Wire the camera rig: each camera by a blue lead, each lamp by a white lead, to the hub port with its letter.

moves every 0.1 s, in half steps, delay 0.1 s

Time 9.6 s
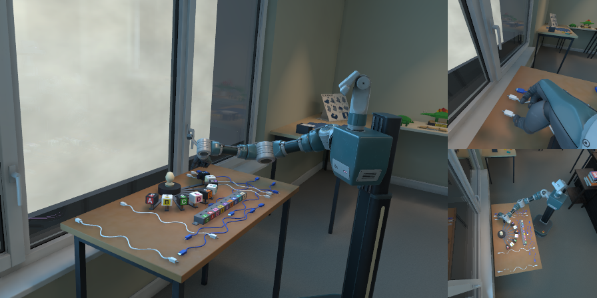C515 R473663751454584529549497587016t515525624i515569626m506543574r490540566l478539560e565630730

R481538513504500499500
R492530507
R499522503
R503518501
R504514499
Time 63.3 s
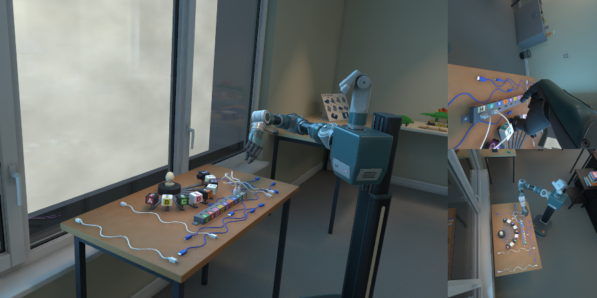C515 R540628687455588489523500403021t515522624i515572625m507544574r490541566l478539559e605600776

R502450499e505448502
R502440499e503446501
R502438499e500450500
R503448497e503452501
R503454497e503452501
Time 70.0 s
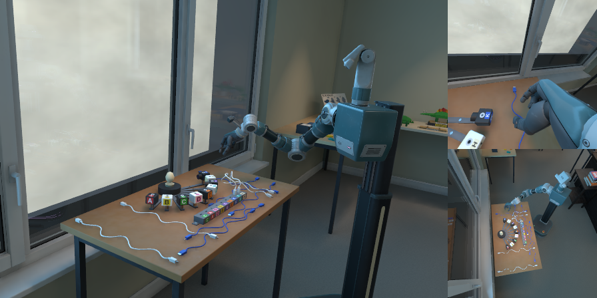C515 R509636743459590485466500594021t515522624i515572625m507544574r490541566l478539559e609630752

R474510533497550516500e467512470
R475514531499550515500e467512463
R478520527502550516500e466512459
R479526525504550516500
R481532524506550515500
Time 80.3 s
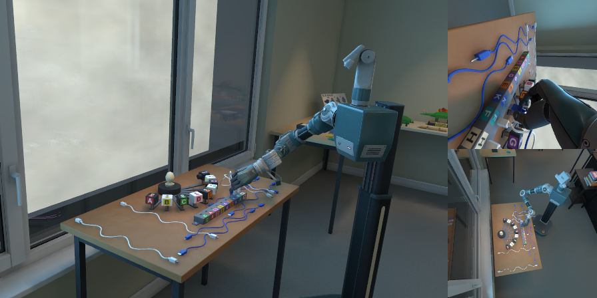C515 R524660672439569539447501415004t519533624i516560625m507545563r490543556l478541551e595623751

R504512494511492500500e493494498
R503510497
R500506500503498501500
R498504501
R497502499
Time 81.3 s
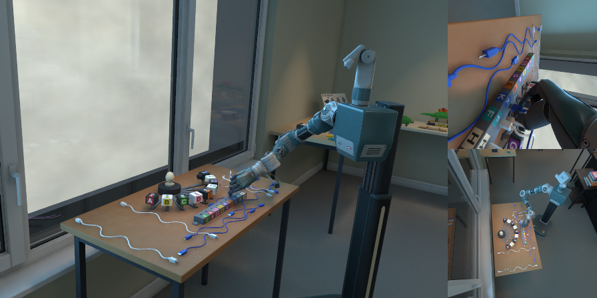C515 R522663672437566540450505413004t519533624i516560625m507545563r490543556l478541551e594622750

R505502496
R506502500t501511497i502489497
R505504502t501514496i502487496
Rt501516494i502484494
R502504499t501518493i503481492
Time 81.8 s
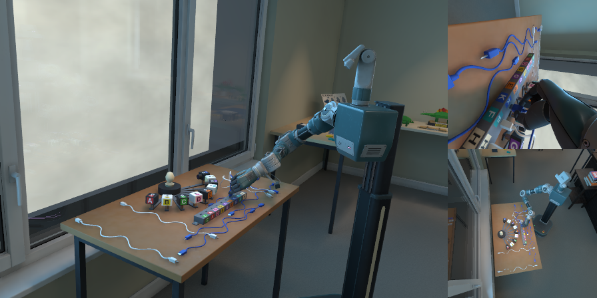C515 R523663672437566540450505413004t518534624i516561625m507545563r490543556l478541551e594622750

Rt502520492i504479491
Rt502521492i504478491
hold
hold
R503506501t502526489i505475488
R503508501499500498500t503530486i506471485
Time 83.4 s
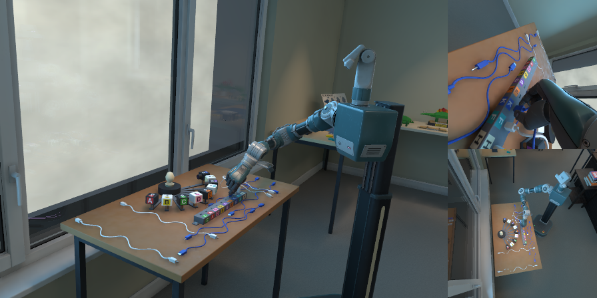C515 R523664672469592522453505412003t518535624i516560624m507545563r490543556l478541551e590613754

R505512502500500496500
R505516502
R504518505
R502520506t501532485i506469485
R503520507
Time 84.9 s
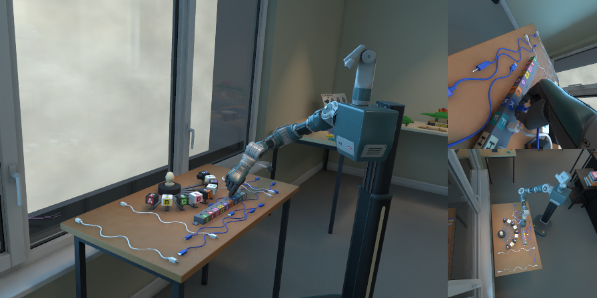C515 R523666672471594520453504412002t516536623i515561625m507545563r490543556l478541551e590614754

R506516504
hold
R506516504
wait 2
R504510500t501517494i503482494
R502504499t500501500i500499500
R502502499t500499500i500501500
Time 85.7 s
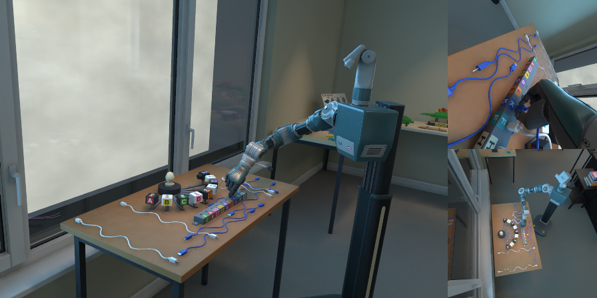C515 R523666672471594520453504412002t516536623i515561625m507545563r490543556l478541551e590613754

R502500499t500499500i500502500
Rt500499499
R504492499t500498500i500502500
R509472495t500493500i500504500m500499504r500498504l500500502
R512444491t499494501i500504500l500499503
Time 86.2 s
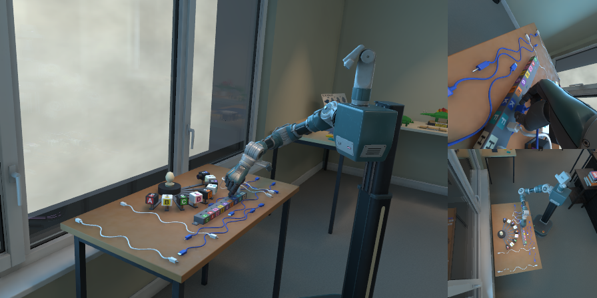C515 R523665673473594520453505412007t516533623i515564625m507545563r490543556l478541551e589613754

R514410491496500495500i500502500m499500507r500498507l501498506
R512388493489502487500m499500506r500500504
R515386494479504474500i500499500m500500503r500500504l500500503
R518398496472504466500m500500502r500500502l500500502
R518410496475502467500m500500502r500500502l500500502
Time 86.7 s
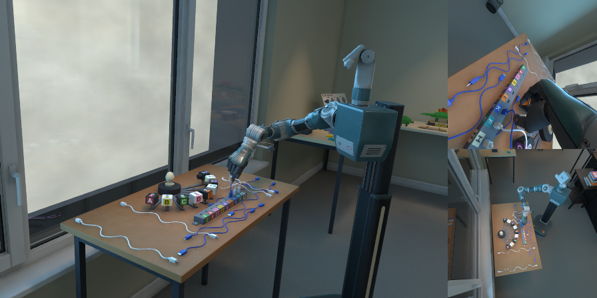C515 R526643671482597513452503412014t515527624i515568625m506544571r490541563l479540557e586605756

R513426495480502475500
R509456495491502486500m500500502r500499501
Rm500500502r500499501
R503498497499500498500
Rr500500501
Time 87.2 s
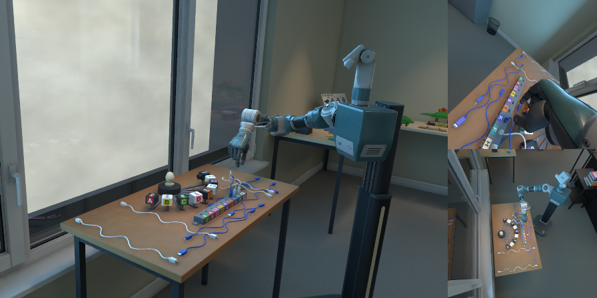C515 R530628670500600500451500413014t515527624i515567625m506543573r490541565l478540559e584601757

hold
Rl500499501
hold
hold
R503502497
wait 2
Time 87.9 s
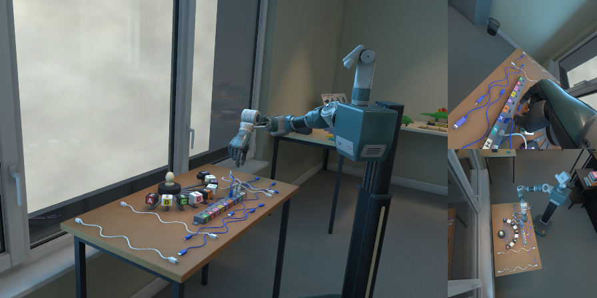C515 R530628670501600499451500413014t515527624i515567625m506543574r490540566l478539560e584601757

hold
B500501495
B499503481
B498506462
R504498500 B498509448
B498510445
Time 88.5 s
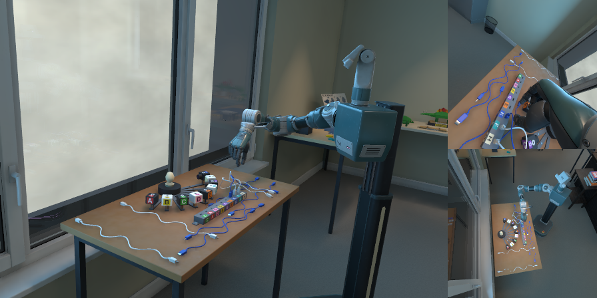C515 R531629675501600499446500416014t515527624i515567625m506543574r490540566l478539560e589601760

B498508452
B498505469
B499502488
hold
hold
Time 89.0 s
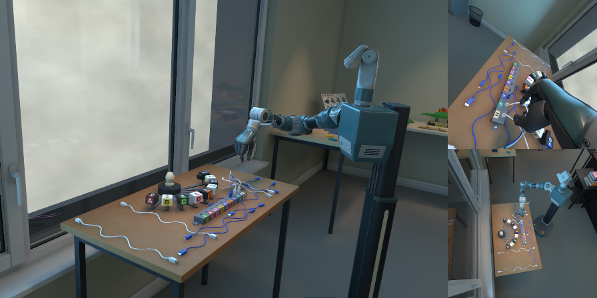C515 R536628691501600499435500424014t515527624i515567625m506543574r490540566l478539560e606601766

hold
hold
R512508508493498494500
R523518521488496485500
R540532545481496477500
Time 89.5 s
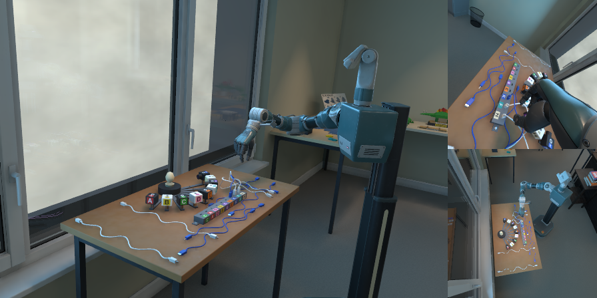C515 R537629690502600498436500423014t515527624i515567625m506543574r490540566l478539560e607601766

R557536562477494472500
R575528581475492467500
R585512590471490464500
R585506596471490462500
R578514595472490459500
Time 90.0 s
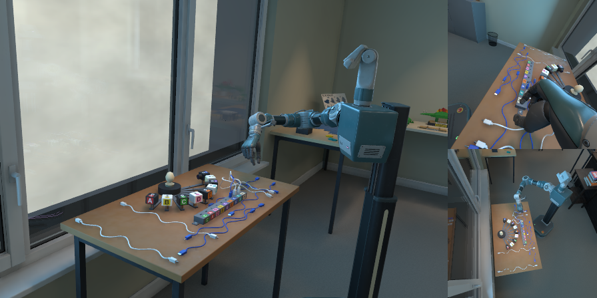C515 R553636708529593479440500420014t515527624i515567625m506543574r490540566l478539560e624592776

R565548582475492462500
R552584566477492468500
R539602537484494474500
R526598514489496483500
R518580497496496491500
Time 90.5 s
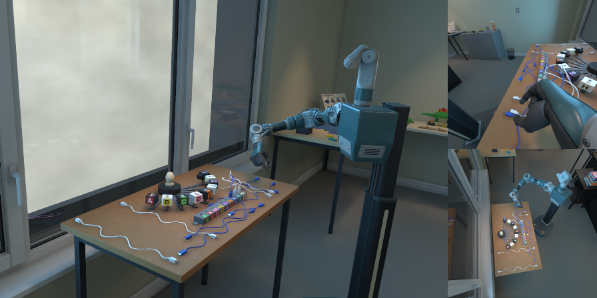C515 R569650727556574463446499416014t515527624i515567625m506543574r490540566l478539560e630592777

R514558493
R510530492
hold
hold
hold
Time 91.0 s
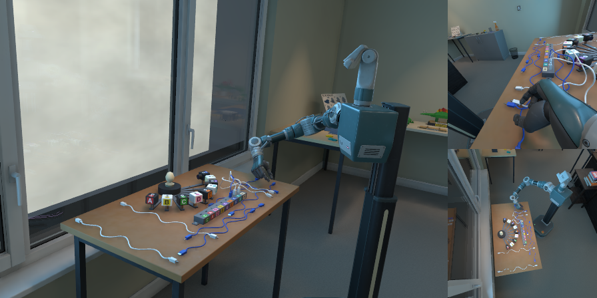C515 R572663726560571463447500415014t515527624i515567625m506543574r490540566l478539560e628601774

hold
hold
R500498500
hold
R501498497
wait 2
R524506478
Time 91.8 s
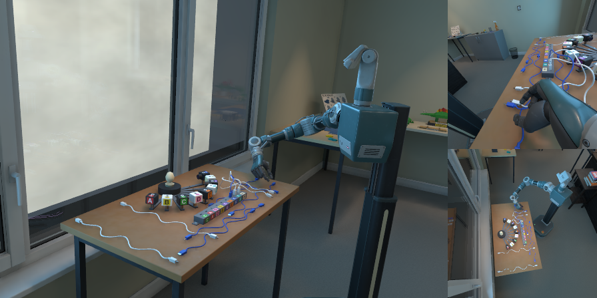C515 R571663726560571463447500415014t515527624i515567625m506543574r490540566l478539560e628601774

R543514460e519482510
R547518459e516484509
R535518468
R524522478
R516522486
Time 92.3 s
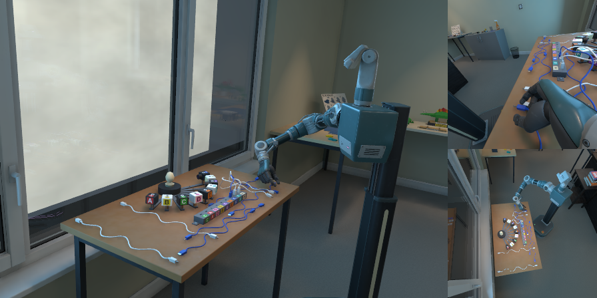C515 R580667719560571463447500415014t515527624i515567625m506543574r490540566l478539560e632598776

R508520493
R505516496
R501512497
R502510499
R505506502
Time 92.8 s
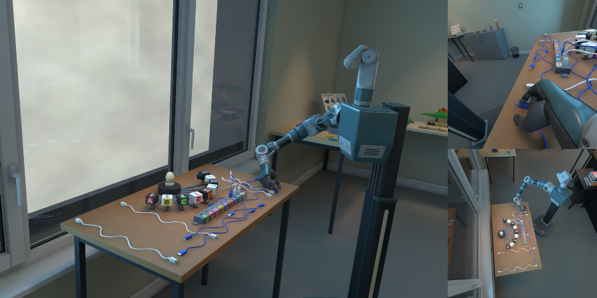C515 R581672717560571462447500415013t515527624i516567625m506543574r490540566l478539560e632600775

R509504507i499501500
R514504514
R518504519
R518504519
R516506515i498497500
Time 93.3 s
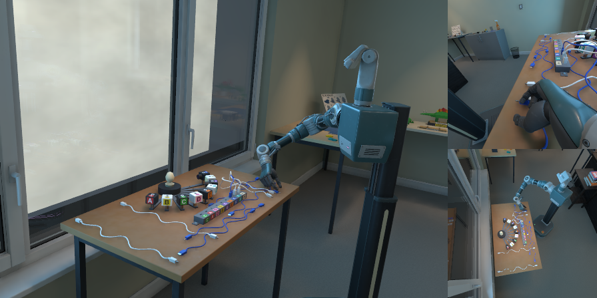C515 R583672720560571462447500415014t515527624i516568625m506544574r490540566l478539560e633599776

R510500509i499499500
R506496504500500500500
R504490500
R500486500
R483480500
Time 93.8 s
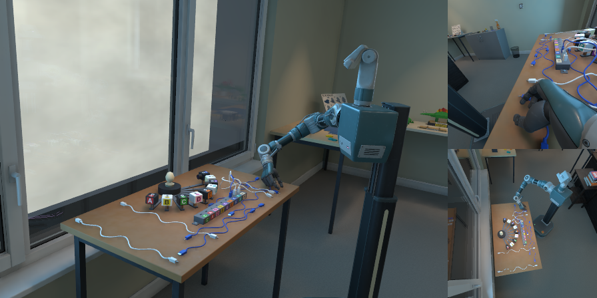C515 R585671723560571462447500415014t515527624i515567625m506543574r490540566l478539560e634597777

R465476503
R456484503
R458494503
R475498501
R491498499
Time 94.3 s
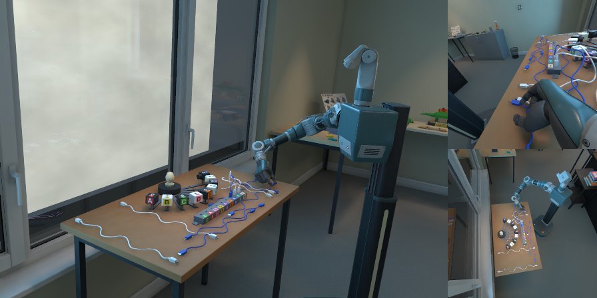C515 R576668724560571462447500415014t515527624i515567625m506543574r490540566l478539560e631600775

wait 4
R504500499
hold
hold
hold
R518502480
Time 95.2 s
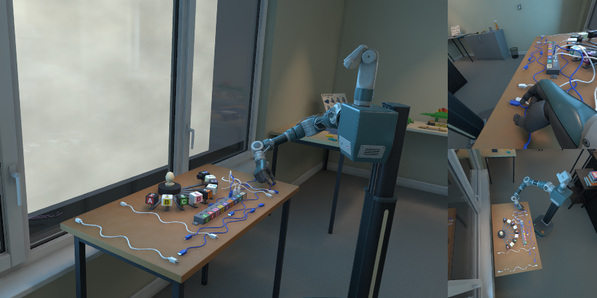C515 R575668724560571462447500415014t515527624i515567625m506543574r490540566l478539560e630601774

R535504463
R534508466
R522510479
R511514489
R504516494
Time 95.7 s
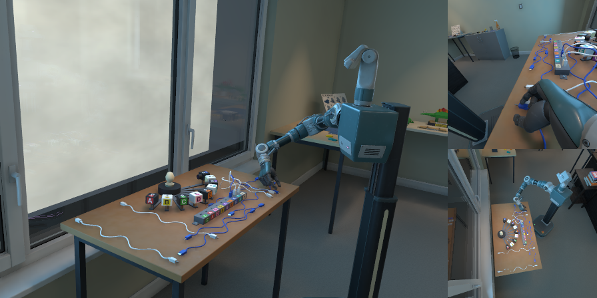C515 R581670718560571462447500415014t515527624i515567625m506543574r490540566l478539560e633600775

R501516497
R502512499
R503512501i500502500
hold
R504510500i499503501
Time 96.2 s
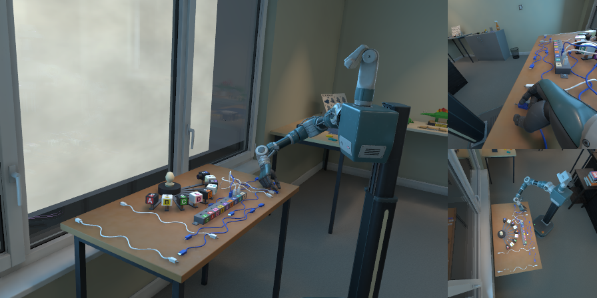C515 R581672717560570462447499415013t515527624i517565625m506544574r490540566l478539560e632602774

Ri498503501
Ri497503501
R507508502i497504501
R508508505i497504501
R511510511i497504501
R514510514i497503501
R516510515
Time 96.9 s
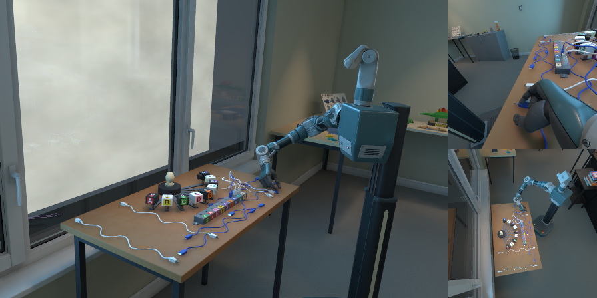C515 R582672718559570461447498415015t515527624i516569626m506544574r490540566l478539560e633601775

R517510517i497498500
R516510515i497496499
R514510514i497496499
R510510509
R505500502i500499499
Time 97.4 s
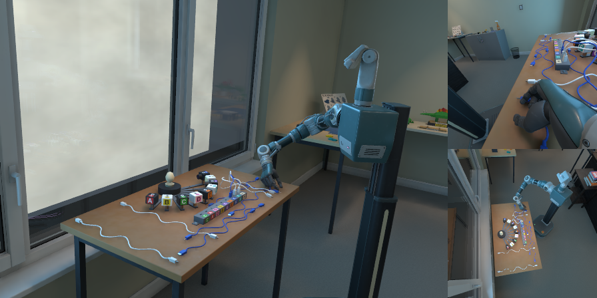C515 R585673722560571462447499415014t515527624i514568626m506544574r490540566l478539560e634599776

hold
R502498499
hold
hold
R504488499502500506500t499503500i500498500
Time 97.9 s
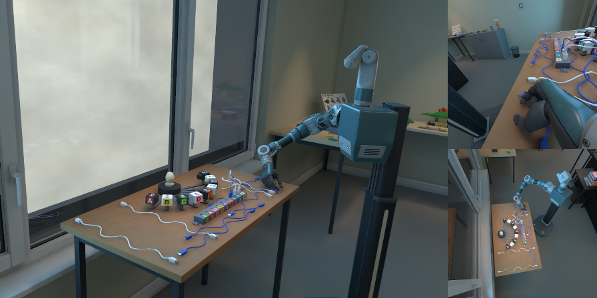C515 R585673723560571462447500415014t515527624i515567625m506544574r490540566l478539560e635598776

R502478495507500512500t500505500i501496500
R502474482512500521500t500505500
R501476468515500529500i500496500
R499484458516498532500t500505499i500495499l501500499
R500494453517498534500t502520493i503481493m500500498r500500498l501501498
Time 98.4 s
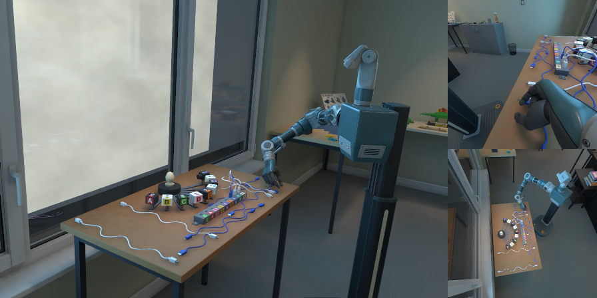C515 R585669720549581468447499415007t515532624i516563625m506544574r490540566l478539560e636588779

R500502455517500534500t500502500i500499500m500500501r500499500l500501500
R501506461514500533500t501511496i502490497m500500499r500500498l500500499
R504512475513500529500t499491502i498508503m500500501r500500501l500500501
R504520488510500522500t499492502
R502522495505500513500
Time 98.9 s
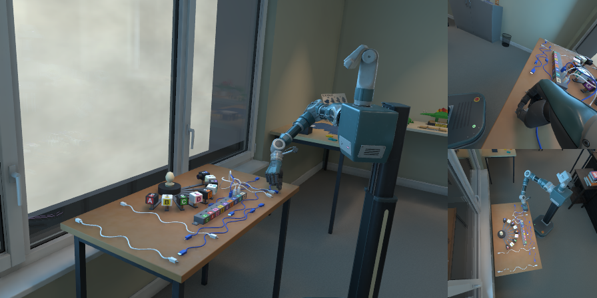C515 R584670711523595481449496414000t516541622i517554623m506544573r490540565l479539559e637579781

R501522497
R501514497i500501500
R501506497
hold
R501504497
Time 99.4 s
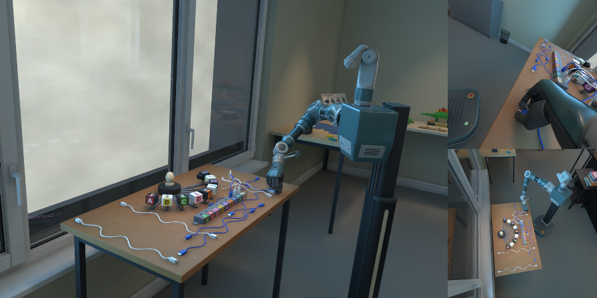C515 R584674711518597483449494414005t515533624i516561625m506544574r490540566l479539560e637581780

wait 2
Rt500504500i500496500
hold
R503504497t500505500i500496500
Rt500505500i501496500
Rt500505500i501496500
Rt500505500i501496500
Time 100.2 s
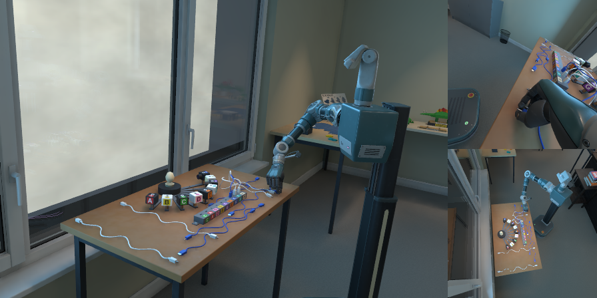C515 R584674711518597483449494414000t515537624i516557625m506544574r490540566l479539560e637581780

Rt500505500i500496500
Rt500504499i500497499
Rt500507497i501493497m500500498r500500498l500500498
Rm500500497r500500497
Rt500509497i501493498m500500497l500500497
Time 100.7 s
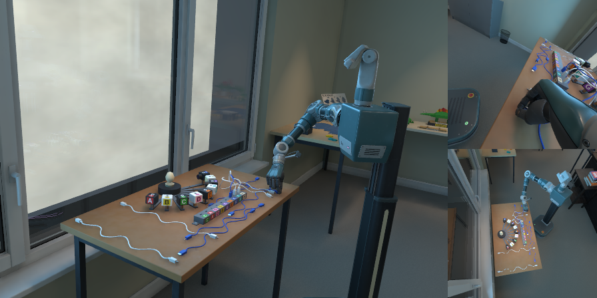C515 R584674711518597483449494414000t516540625i517553625m506544574r490540566l479539559e637581780

Rt500507498m500500497r500500497
Rm500500497r500501498l500501498
Rr500501498
Ri501494498
hold
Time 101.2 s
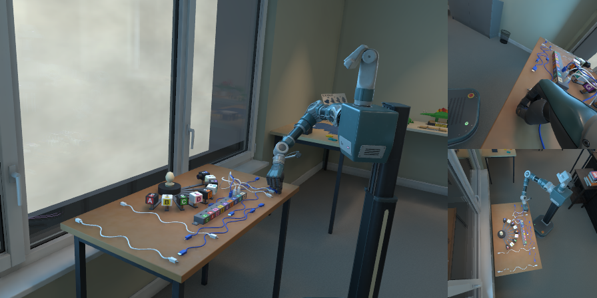C515 R584674710518597483449494414000t516542624i517552625m506544569r490541561l478540555e637581780

R502500499
R504500500
R508498505
R512498510m500500499r500500499l501500499
R517498511
R519498512m500500498r499501498l500500499
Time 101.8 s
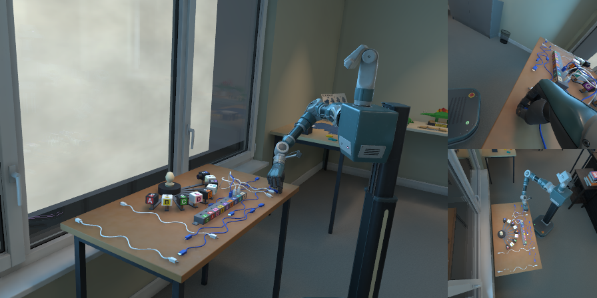C515 R585674712518597483449494414000t515542624i516553626m506544568r490541561l479540555e637578781

R519500510l500500499
R514500508
R510500505t501508497i502491496
Rt501510497i502490496
R501500497t501511496i502489495m500501499r500500499l500500499
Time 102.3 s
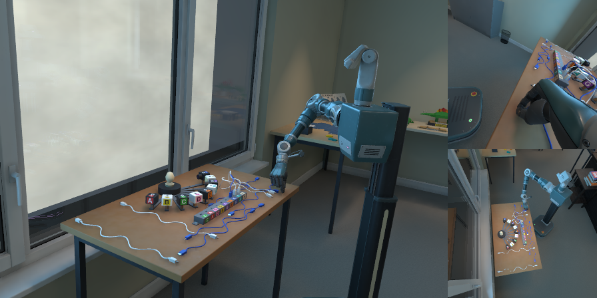C515 R589674715518597483449494414000t515542624i517552626m506544566r490542559l478540554e636572781

Rt501512496i502487495l500501499
Rt501513495i502486495m500501498r500501498l500501498
Rt501510496i502489496m500500497r500501498l500501498
Rt500502499i500496499r500501498
R500500496m500500501r500500501l501500501
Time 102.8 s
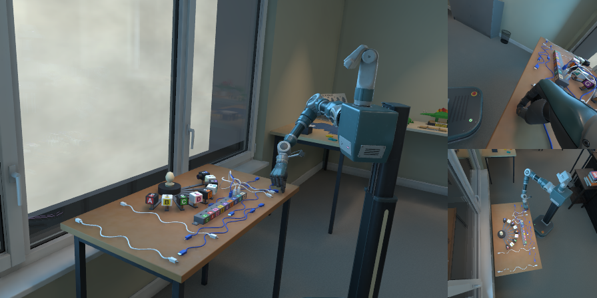C515 R589674715518597483449494414000t515543624i518552626m506545564r490543557l478542552e636572781

Rt500502499i500497499m500500503r500499502l501499502
Rm500499504r500499503
Rl501499502
hold
Rm500500501r500500501
R499496498t500498500i500501500m500500502r500500502l500500502
